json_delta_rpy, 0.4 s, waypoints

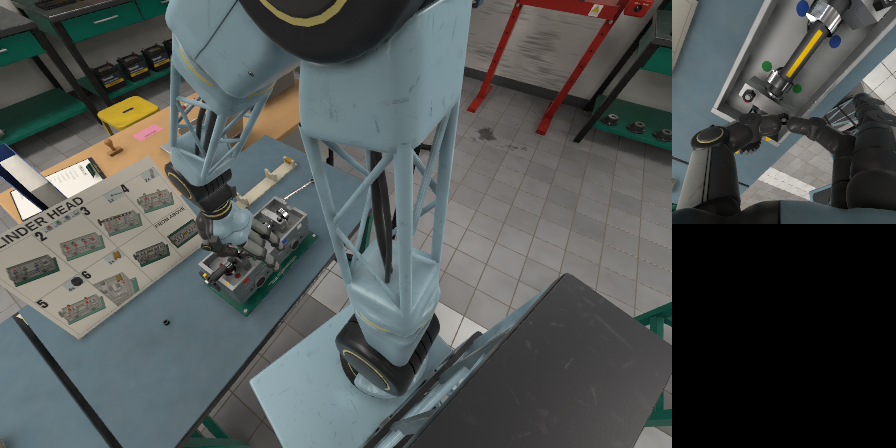R 452 119 152, 0 1 -100, -63 -77 -1, 6, tips 0 -15 158, 30 98 176, 0 13 160, -30 96 176. Base. Camera -1 158 780, 48 -37 -79, -61 -79 0

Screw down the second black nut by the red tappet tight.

{"arm": {"position": {"x": 0.6, "y": 0.9, "z": -0.2}, "rotation": {"roll": 0.0, "pitch": 0.1, "yaw": -22.1}, "grip": 0.00, "thumb": {"thumb_x": 0.0, "thumb_y": 5.0, "thumb_z": -3.7}, "index": {"index_x": 0.0, "index_y": -0.4, "index_z": 0.2}, "middle": {"middle_x": 0.0, "middle_y": -9.9, "middle_z": -5.6}, "ring": {"ring_x": 0.0, "ring_y": -0.7, "ring_z": 0.5}}}
